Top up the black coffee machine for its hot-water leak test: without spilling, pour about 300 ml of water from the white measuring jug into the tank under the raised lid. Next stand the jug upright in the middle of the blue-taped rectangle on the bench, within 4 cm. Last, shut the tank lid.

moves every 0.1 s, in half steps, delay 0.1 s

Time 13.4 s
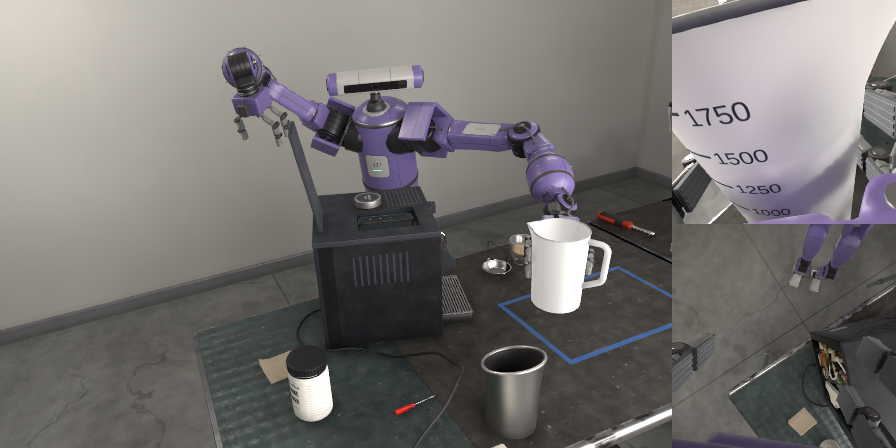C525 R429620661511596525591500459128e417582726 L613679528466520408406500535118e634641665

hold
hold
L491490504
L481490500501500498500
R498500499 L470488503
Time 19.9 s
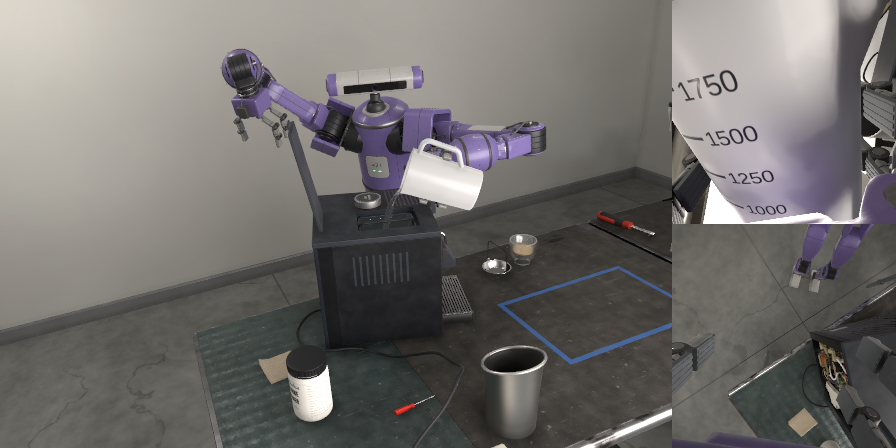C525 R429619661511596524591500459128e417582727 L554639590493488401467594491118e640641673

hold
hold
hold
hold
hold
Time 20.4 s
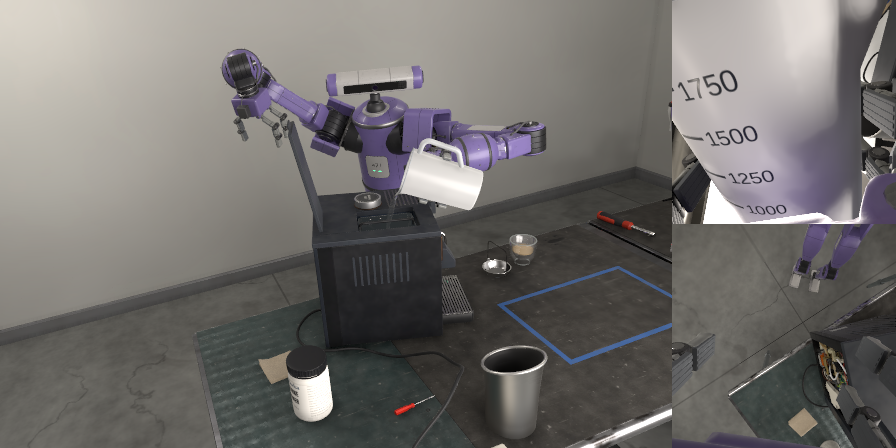C525 R429619661511596524591500459128e417582727 L554639590493488401467594491118e640641673

hold
hold
hold
hold
hold
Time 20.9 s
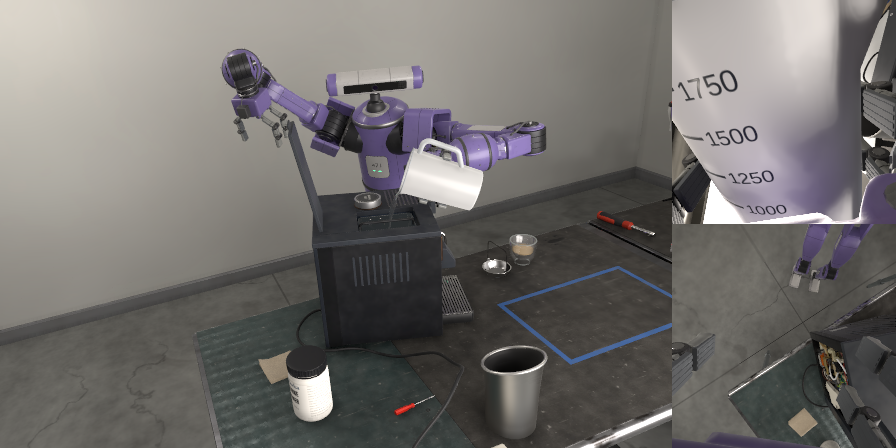C525 R429619661511596524591500459128e417582727 L554639590493488401467594491118e640641673

hold
hold
hold
hold
hold
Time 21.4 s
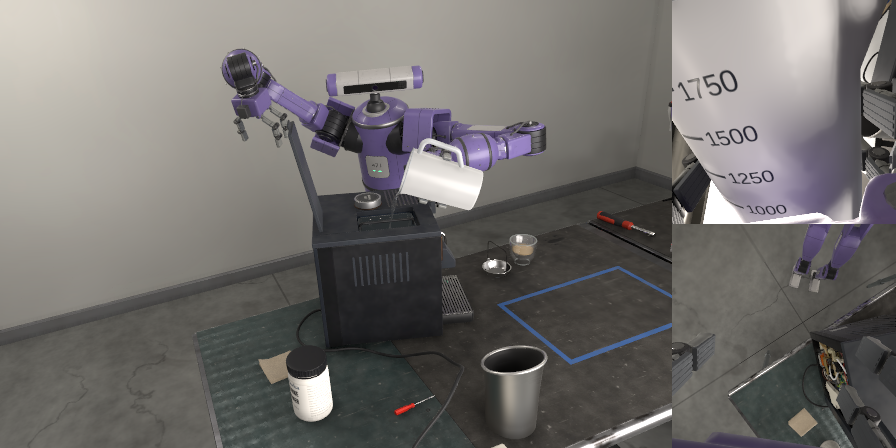C525 R429619661511596524591500459128e417582727 L554639590493488401467594491118e640641673

hold
hold
hold
hold
hold
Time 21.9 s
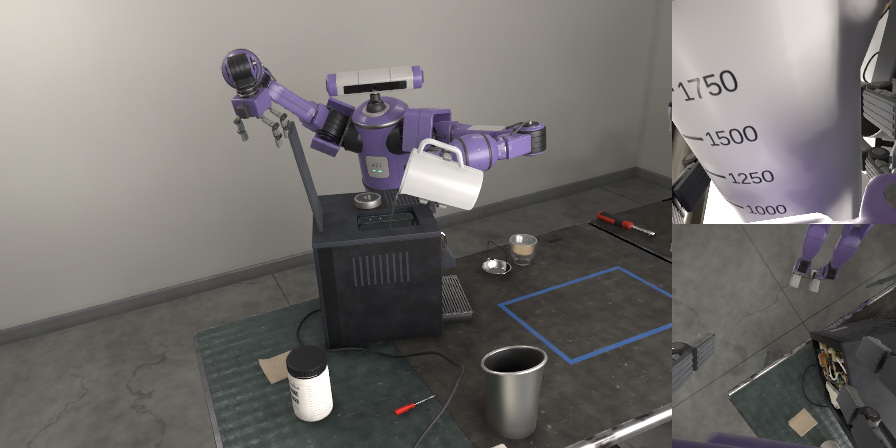C525 R429619661511596524591500459128e417582727 L554639590493488401467594491118e640641673

hold
hold
L499498502499500502500
L502498501500500504500
L503498499502500508500
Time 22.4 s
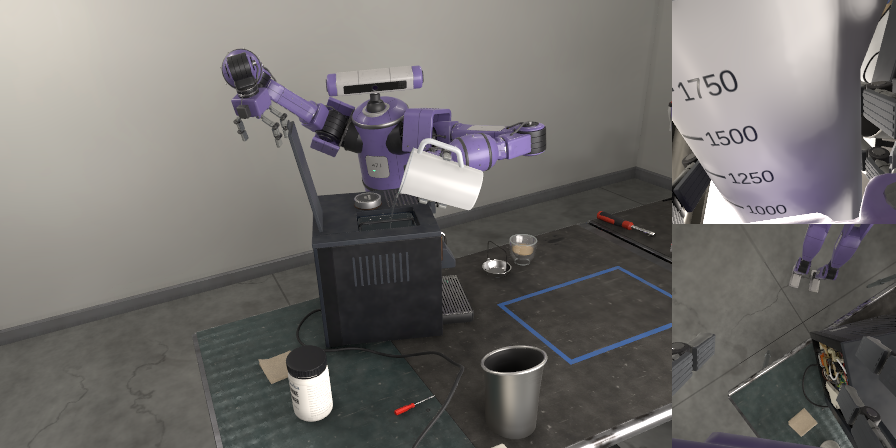C525 R429619661511596524591500459128e417582727 L554639590493488401467594491118e640642673

L504498500503500511500
L504500500502500515500
L504500500503500518500
L507496500503500518500
L513494501505500519500
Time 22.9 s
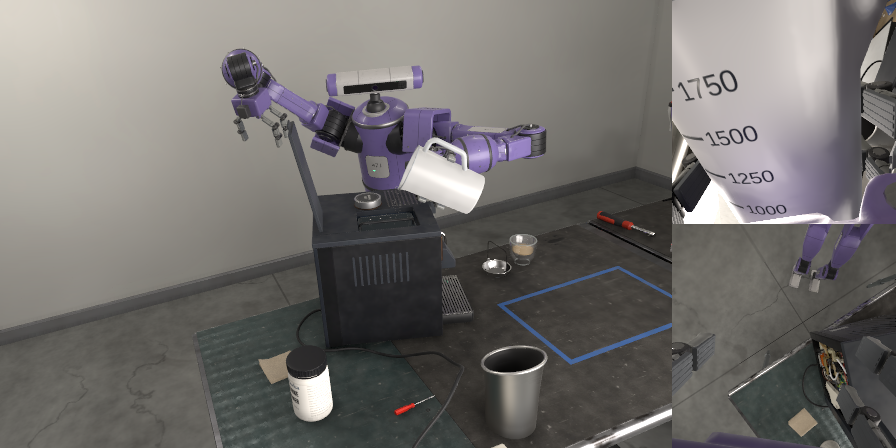C525 R429619661511596524591500459128e417582727 L555639590494489401454589493118e640644673

L523494500506496520500
L530494497507492519500e510498511
L525494497507492519500e504506505
L517494496508492517500
L509492496505494515500
